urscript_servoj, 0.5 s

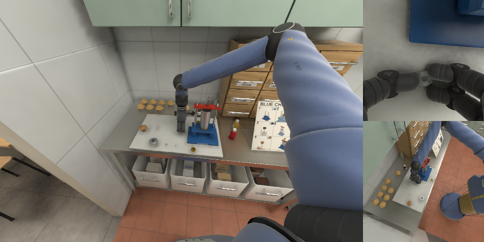R joints 111 31 -126 105 -62 11 0, 759 -181 15, 0 0 -100, -94 33 0, 9, tips 0 -17 159, 15 14 160, -15 14 160. Torso joints 706. Base. Head -14 40. Camera 139 -26 631, 74 -18 -65, -24 -97 0
servoj([1.9307, 0.5434, -2.1995, 1.8251, -1.0811, 0.1870, 0.0019])
rq_move(241)
set_thumb([0.000, -0.017, 0.159])
set_index([0.015, 0.014, 0.160])
set_middle([-0.015, 0.014, 0.160])
set_torso([0.706])
set_base([0.000, 0.000, 0.0000])
set_head([-0.2437, 0.6979])

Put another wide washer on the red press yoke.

servoj([1.9578, 0.5498, -2.1841, 1.8346, -1.1056, 0.2099, 0.0040])
rq_move(255)
set_thumb([0.000, -0.012, 0.156])
set_index([0.015, 0.010, 0.158])
set_middle([-0.015, 0.010, 0.158])
set_base([0.000, 0.000, 0.0001])
